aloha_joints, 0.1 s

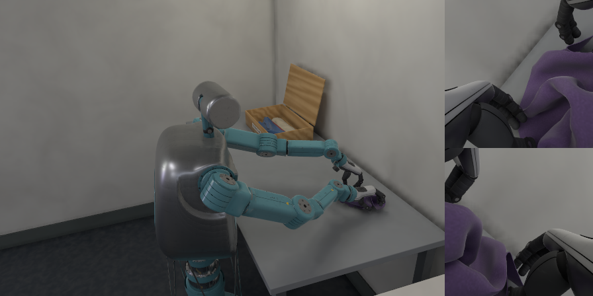R joints 66 -3 -67 44 -16 -44 78, 739 -19 26, 50 -1 -86, 86 -1 50, 29, tips 15 25 124, 21 69 125, 4 69 125. L joints 73 5 -46 35 34 -54 16, 725 147 16, -2 0 -100, -99 12 2, 24, tips 15 -27 124, 21 -66 125, 4 -66 125. Torso joints 260. Base. Camera -17 -1162 963, 11 89 -44, 98 -17 -8
[1.279, 0.095, -0.811, 0.607, 0.588, -0.938, 0.275, 0.25, 0.015, -0.027, 0.124, 0.021, -0.066, 0.125, 0.004, -0.066, 0.125, 1.153, -0.048, -1.163, 0.768, -0.283, -0.772, 1.370, 0.31, 0.015, 0.025, 0.124, 0.021, 0.069, 0.125, 0.004, 0.069, 0.125, 0.260, 0.000, 0.000, 0.000]

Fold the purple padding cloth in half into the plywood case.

[1.280, 0.093, -0.811, 0.602, 0.588, -0.933, 0.274, 0.25, 0.015, -0.027, 0.124, 0.021, -0.066, 0.125, 0.004, -0.066, 0.125, 1.153, -0.046, -1.163, 0.770, -0.281, -0.773, 1.370, 0.31, 0.015, 0.025, 0.124, 0.021, 0.070, 0.125, 0.004, 0.069, 0.125, 0.260, 0.000, 0.000, 0.000]
